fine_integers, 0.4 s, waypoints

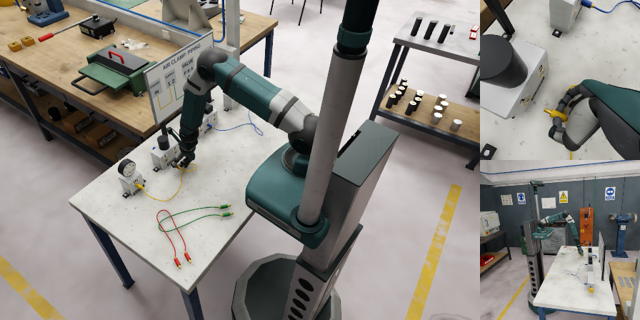R 590 91 37, 29 61 -74, -1 -77 -64, 2, tips 18 33 107, 21 55 109, 7 46 62. Base. Camera -240 661 1105, 44 -53 -72, -77 -64 0
58976,9069,3682,-24242,1387,-3575,247,1756,3282,10725,2073,5487,10894,674,4570,6167,0,0,0

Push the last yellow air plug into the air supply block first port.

61236,9160,3622,-24301,1932,-3072,0,1827,3921,10287,2078,4283,10159,676,4573,6157,-13,0,0
